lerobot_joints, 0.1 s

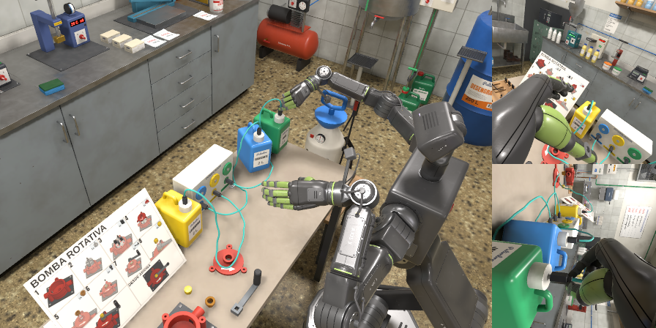R joints 87 43 -73 54 139 -65 -126, 665 -222 218, 72 38 -58, -37 92 14, 0, tips 13 39 123, 16 56 125, 6 43 72, -10 41 63, -21 39 57. L joints 30 87 37 143 76 -100 117, 336 340 406, 79 -33 -52, -48 -86 -18, 96, tips 15 12 123, 21 -106 124, 4 -106 125, -13 -107 122, -28 -104 102. Torso joints 349. Base. Camera -10 1070 1180, 41 -63 -66, -82 -57 4
{"right_j1.pos": 87.0, "right_j2.pos": 43.1, "right_j3.pos": -73.4, "right_j4.pos": 54.4, "right_j5.pos": 139.0, "right_j6.pos": -65.4, "right_j7.pos": -126.3, "right_grip.pos": 0, "right_thumb_x.pos": 13.3, "right_thumb_y.pos": 39.0, "right_thumb_z.pos": 123.3, "right_index_x.pos": 16.1, "right_index_y.pos": 56.1, "right_index_z.pos": 124.8, "right_middle_x.pos": 6.3, "right_middle_y.pos": 43.4, "right_middle_z.pos": 71.6, "right_ring_x.pos": -10.0, "right_ring_y.pos": 40.5, "right_ring_z.pos": 63.2, "right_little_x.pos": -21.1, "right_little_y.pos": 39.5, "right_little_z.pos": 57.2, "left_j1.pos": 30.2, "left_j2.pos": 86.9, "left_j3.pos": 36.7, "left_j4.pos": 143.4, "left_j5.pos": 75.6, "left_j6.pos": -100.5, "left_j7.pos": 117.2, "left_grip.pos": 100, "left_thumb_x.pos": 15.0, "left_thumb_y.pos": 12.0, "left_thumb_z.pos": 123.1, "left_index_x.pos": 21.1, "left_index_y.pos": -105.6, "left_index_z.pos": 124.2, "left_middle_x.pos": 3.9, "left_middle_y.pos": -106.2, "left_middle_z.pos": 125.3, "left_ring_x.pos": -12.6, "left_ring_y.pos": -106.9, "left_ring_z.pos": 121.5, "left_little_x.pos": -28.1, "left_little_y.pos": -104.4, "left_little_z.pos": 102.2, "t1.pos": 349.1, "forward.pos": 0.0, "left.pos": 0.0, "turn_left.pos": 0.0}

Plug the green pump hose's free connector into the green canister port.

{"right_j1.pos": 85.4, "right_j2.pos": 42.3, "right_j3.pos": -73.0, "right_j4.pos": 52.4, "right_j5.pos": 139.0, "right_j6.pos": -65.9, "right_j7.pos": -128.2, "right_grip.pos": 0, "right_thumb_x.pos": 16.5, "right_thumb_y.pos": 55.5, "right_thumb_z.pos": 117.5, "right_index_x.pos": 19.1, "right_index_y.pos": 38.6, "right_index_z.pos": 117.8, "right_middle_x.pos": 6.3, "right_middle_y.pos": 43.4, "right_middle_z.pos": 69.3, "right_ring_x.pos": -10.0, "right_ring_y.pos": 40.5, "right_ring_z.pos": 60.9, "right_little_x.pos": -20.6, "right_little_y.pos": 39.8, "right_little_z.pos": 55.1, "left_j1.pos": 30.1, "left_j2.pos": 87.2, "left_j3.pos": 36.5, "left_j4.pos": 143.4, "left_j5.pos": 75.5, "left_j6.pos": -100.1, "left_j7.pos": 117.4, "left_grip.pos": 100, "left_thumb_x.pos": 15.0, "left_thumb_y.pos": 11.9, "left_thumb_z.pos": 123.1, "left_index_x.pos": 21.1, "left_index_y.pos": -105.6, "left_index_z.pos": 124.2, "left_middle_x.pos": 3.9, "left_middle_y.pos": -106.2, "left_middle_z.pos": 125.3, "left_ring_x.pos": -12.6, "left_ring_y.pos": -106.9, "left_ring_z.pos": 121.5, "left_little_x.pos": -28.1, "left_little_y.pos": -104.4, "left_little_z.pos": 102.2, "t1.pos": 348.9, "forward.pos": 0.0, "left.pos": 0.2, "turn_left.pos": 0.0}
